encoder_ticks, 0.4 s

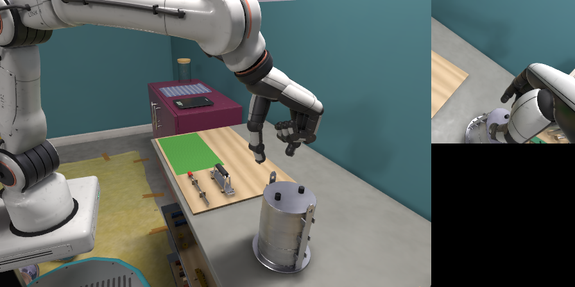R joints 35 12 84 10 67 -68, 623 -270 240, 1 0 -100, 100 8 1, 32, tips 21 29 177, 21 103 178, 9 61 105, -14 57 94, -31 55 85. Torso joints 374. Base. Camera 348 -704 508, 27 85 -45, 95 -30 0
2448,2188,2998,2157,2812,1274,32,21,29,177,21,103,178,9,61,105,-14,57,94,-31,55,85,374,0,0,2048

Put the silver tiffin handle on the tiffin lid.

2354,2077,3184,2176,2685,1370,23,22,36,176,22,95,177,9,62,104,-14,57,92,-30,55,85,374,0,0,2048
